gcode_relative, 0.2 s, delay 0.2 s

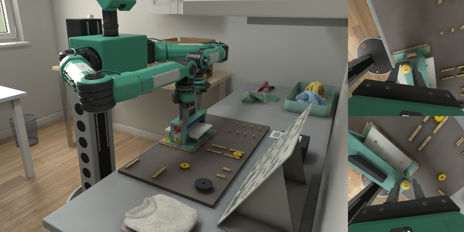R 505 -99 137, 0 1 -100, 76 -64 -1, 36. L 460 91 137, 0 1 -100, 90 -43 0, 36. Base. Camera 998 -1008 546, -48 80 -36, 86 51 1

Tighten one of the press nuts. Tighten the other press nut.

T1 G91 G1 X-0.1 Y-0.2 Z0.6 A0.2 B0.0 C-23.6 S0.0
T2 G91 G1 X0.3 Y-0.6 Z0.6 A-0.4 B0.0 C-24.1 S0.1
